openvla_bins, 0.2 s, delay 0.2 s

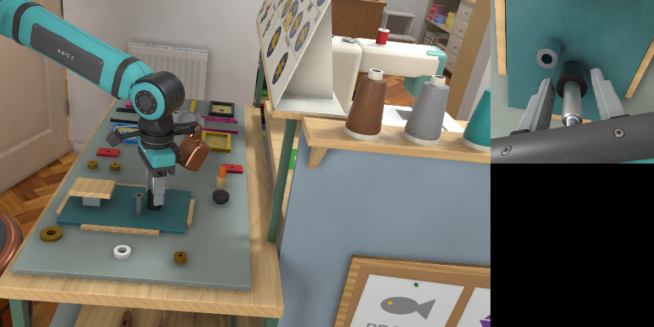R -195 65 1052, -11 88 46, -44 -46 77, 42. Camera 620, 11 -88 -46

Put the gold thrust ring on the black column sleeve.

131 105 115 128 128 128 97
